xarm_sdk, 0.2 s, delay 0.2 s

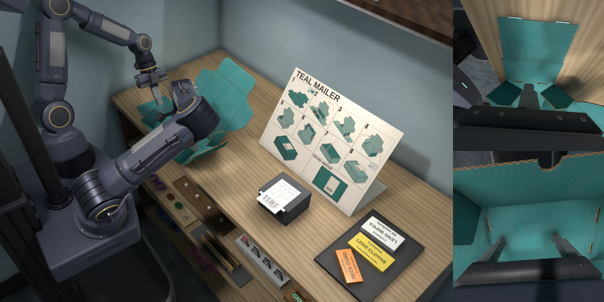R 440 9 15, 0 0 -100, 1 100 0, 100. L 434 200 67, 0 -46 -89, 100 -1 0, 0. Base. Camera -42 -977 1043, 39 59 -71, 83 -56 -1
right.set_servo_cartesian([440.2, 9.0, 14.7, -180.0, 0.2, 179.6])
right.set_gripper_position(774)
left.set_servo_cartesian([434.1, 200.3, 66.9, 180.0, 27.5, 89.6])
left.set_gripper_position(0)
base.move(0.0, 0.0, 0.0)

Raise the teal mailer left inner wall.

right.set_servo_cartesian([439.1, 8.5, 1.2, -179.8, -0.1, 179.7])
right.set_gripper_position(775)
left.set_servo_cartesian([440.3, 283.9, 53.4, 180.4, 8.2, 89.8])
base.move(0.0, -0.1, 0.0)
